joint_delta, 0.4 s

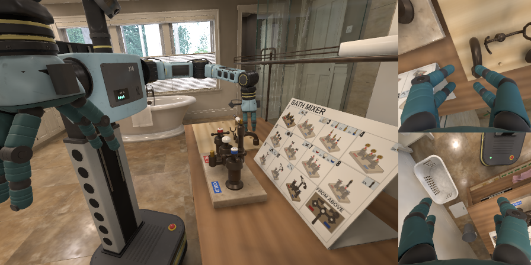R joints -38 85 64 116 -82 115 113, 344 -429 304, 0 0 -100, 0 100 0, 112, tips 19 -66 131, 19 66 131, -19 66 131, -19 -66 131. L joints 89 43 -98 79 89 -79 -49, 563 251 123, 5 1 -100, -9 100 1, 34, tips 18 25 131, 19 -25 131, -19 -25 131, -19 25 131. Torso joints 651. Base. Camera 586 -578 416, -30 89 -36, 95 29 -7

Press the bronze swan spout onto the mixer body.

R498497498502497498499500 L474512485447498544523500t500501500i500500500m500499500r500500500 T502 B500500500
